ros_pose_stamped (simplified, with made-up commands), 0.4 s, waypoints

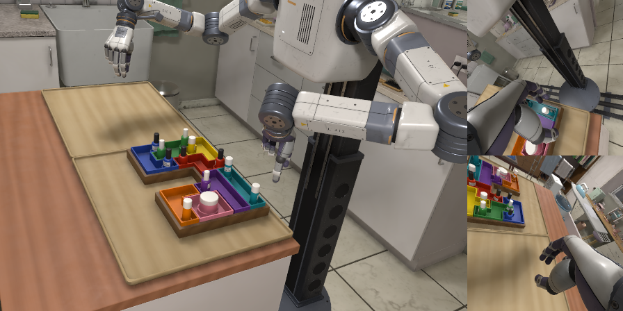R 477 -421 198, 0 0 -100, 58 82 0, 28, tips 15 25 124, 24 69 125, 6 69 125, -10 40 66, -21 39 60. L 293 246 188, 0 1 -100, 68 73 1, 61, tips 15 -9 124, 24 -84 125, 6 -85 125, -10 -40 66, -21 -39 60. Base. Camera 854 953 715, -45 -74 -49, -88 46 12
right_pose: {position: {x: 0.4772, y: -0.4210, z: 0.1979}, orientation: {x: -0.303, y: -0.953, z: 0.001, w: 0.001}}
right_gripper: {position: 0.0283}
right_thumb: {thumb_x: 0.0152, thumb_y: 0.0254, thumb_z: 0.1244}
right_index: {index_x: 0.0235, index_y: 0.0688, index_z: 0.1255}
right_middle: {middle_x: 0.0064, middle_y: 0.0687, middle_z: 0.1253}
right_ring: {ring_x: -0.0096, ring_y: 0.0404, ring_z: 0.0661}
right_little: {little_x: -0.0211, little_y: 0.0388, little_z: 0.0597}
left_pose: {position: {x: 0.2929, y: 0.2456, z: 0.1884}, orientation: {x: 0.367, y: 0.930, z: 0.004, w: 0.000}}
left_gripper: {position: 0.0606}
left_thumb: {thumb_x: 0.0146, thumb_y: -0.0087, thumb_z: 0.1244}
left_index: {index_x: 0.0242, index_y: -0.0840, index_z: 0.1250}
left_middle: {middle_x: 0.0058, middle_y: -0.0846, middle_z: 0.1253}
left_ring: {ring_x: -0.0100, ring_y: -0.0403, ring_z: 0.0661}
left_little: {little_x: -0.0211, little_y: -0.0387, little_z: 0.0598}
base: {forward: 0.0000, left: 0.0000, turn_left: 0.000}

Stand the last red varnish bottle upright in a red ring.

finished: true
